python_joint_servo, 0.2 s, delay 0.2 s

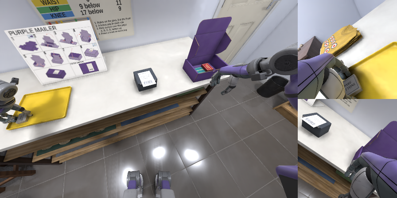R joints 41 65 -7 118 67 -77 9, 458 -320 142, -8 -3 -100, 94 34 -9, 44, tips 15 17 124, 21 76 126, 4 76 125, -13 77 122. L joints 74 80 -72 75 53 -79 117, 367 652 19, 0 0 -100, 36 -93 0, 52, tips 15 -13 125, 24 -80 125, 6 -80 125, -10 -40 67. Torso joints 427. Base. Head 0 56. Camera 159 0 492, 56 0 -83, 0 -100 0
right.servo_j([0.708, 1.138, -0.114, 2.054, 1.166, -1.342, 0.160])
right.gripper.move(0.044)
right.move_thumb(0.015, 0.017, 0.124)
right.move_index(0.021, 0.076, 0.126)
right.move_middle(0.004, 0.076, 0.125)
right.move_ring(-0.013, 0.077, 0.122)
left.servo_j([1.289, 1.390, -1.255, 1.306, 0.926, -1.378, 2.039])
left.gripper.move(0.052)
left.move_thumb(0.015, -0.013, 0.125)
left.move_index(0.024, -0.080, 0.125)
left.move_middle(0.006, -0.080, 0.125)
left.move_ring(-0.010, -0.040, 0.067)
torso.move(0.427)
base.move(0.000, 0.000, 0.000)
head.move(0.001, 0.978)

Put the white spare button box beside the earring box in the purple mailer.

right.gripper.move(0.045)
right.move_thumb(0.015, 0.018, 0.125)
right.move_index(0.022, 0.076, 0.126)
right.move_middle(0.004, 0.076, 0.126)
left.servo_j([1.290, 1.389, -1.255, 1.306, 0.925, -1.379, 2.039])
left.gripper.move(0.031)
left.move_thumb(0.015, -0.025, 0.125)
left.move_index(0.024, -0.068, 0.125)
left.move_middle(0.006, -0.068, 0.125)
